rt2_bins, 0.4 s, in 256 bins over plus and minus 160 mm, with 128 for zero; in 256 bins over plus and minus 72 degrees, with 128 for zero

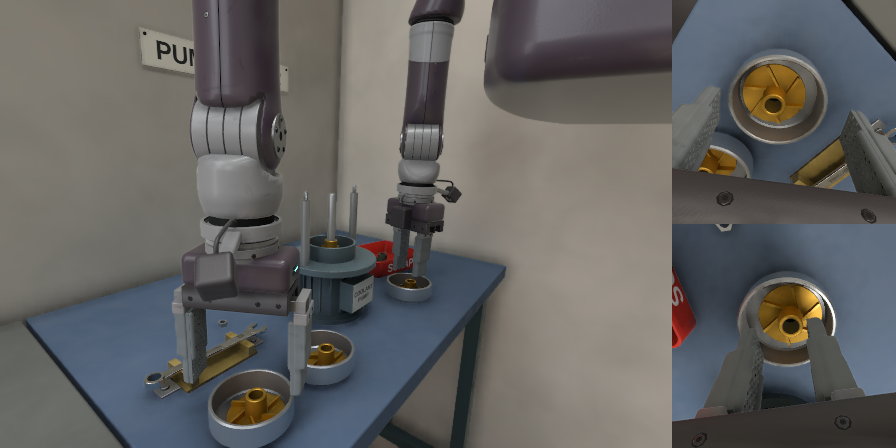R 306 -131 58, 1 0 -100, -96 26 -1, 36. L 299 257 57, 0 1 -100, 87 50 0, 94. Base. Camera 56 447 276, 58 -79 -23, -80 -60 3

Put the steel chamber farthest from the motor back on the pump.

0 128 128 128 128 128 128 157 125 126 125 128 128 128 0 128 128 128
